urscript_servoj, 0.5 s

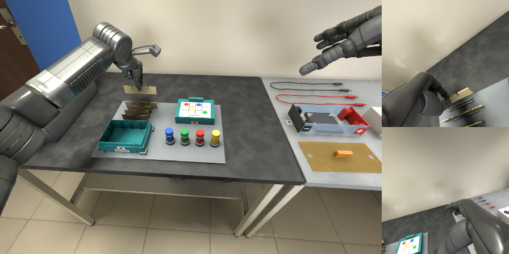R joints 114 68 -60 127 -111 83 -72, 498 -227 312, 50 55 -67, 81 -58 13, 96, tips 15 -12 123, 21 106 124, 4 106 125, -13 107 122, -28 104 102. L joints 98 24 -69 59 53 -76 35, 741 197 89, 0 4 -100, -100 -7 0, 0, tips 15 -41 124, 16 -54 125, 6 -44 65, -9 -41 57, -21 -40 52. Torso joints 157. Camera 185 -1 436, 70 0 -71, 0 -100 0
servoj([1.9929, 1.1827, -1.0392, 2.2233, -1.9354, 1.4429, -1.2648]) # right
rq_move(0) # right
set_thumb([0.015, -0.012, 0.123]) # right
set_index([0.021, 0.106, 0.124]) # right
set_middle([0.004, 0.106, 0.125]) # right
set_ring([-0.013, 0.107, 0.122]) # right
set_little([-0.028, 0.104, 0.102]) # right
servoj([1.7094, 0.4168, -1.1985, 1.0211, 0.9336, -1.3186, 0.6143]) # left
rq_move(255) # left
set_thumb([0.015, -0.041, 0.124]) # left
set_index([0.016, -0.054, 0.125]) # left
set_middle([0.006, -0.044, 0.065]) # left
set_ring([-0.009, -0.041, 0.057]) # left
set_little([-0.021, -0.040, 0.052]) # left
set_torso([0.157])

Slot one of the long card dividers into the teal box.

servoj([1.9934, 1.1831, -1.0388, 2.2242, -1.9350, 1.4434, -1.2643]) # right
servoj([1.6701, 0.5573, -1.1862, 1.3376, 0.9055, -1.4124, 0.7530]) # left
set_thumb([0.016, -0.050, 0.121]) # left
set_index([0.018, -0.045, 0.122]) # left
set_middle([0.006, -0.045, 0.062]) # left
set_ring([-0.010, -0.042, 0.057]) # left
set_little([-0.021, -0.042, 0.051]) # left
